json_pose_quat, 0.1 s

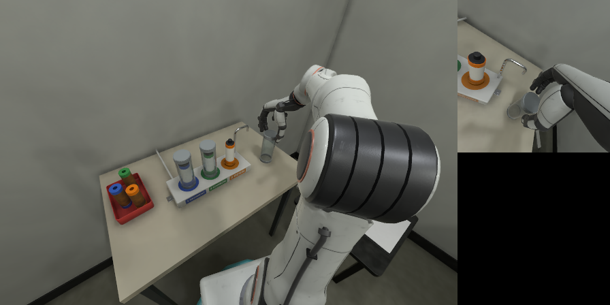R 573 -221 160, -1 0 -100, 98 18 -1, 75, tips 21 18 176, 34 115 178, 9 115 178, -14 57 94, -31 55 84. Camera 22 132 609, 72 -21 -67, -28 -96 0
{"arm": {"position": [0.573, -0.221, 0.160], "rotation": [0.003, -0.642, -0.767, 0.003], "gripper": 0.075, "thumb": [0.021, 0.018, 0.176], "index": [0.034, 0.115, 0.178], "middle": [0.009, 0.115, 0.178], "ring": [-0.014, 0.057, 0.094], "little": [-0.031, 0.055, 0.084]}}

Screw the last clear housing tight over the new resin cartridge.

{"arm": {"position": [0.573, -0.221, 0.161], "rotation": [0.002, -0.642, -0.767, 0.003], "gripper": 0.074, "thumb": [0.021, 0.020, 0.176], "index": [0.034, 0.113, 0.178], "middle": [0.009, 0.113, 0.178], "little": [-0.030, 0.056, 0.084]}}
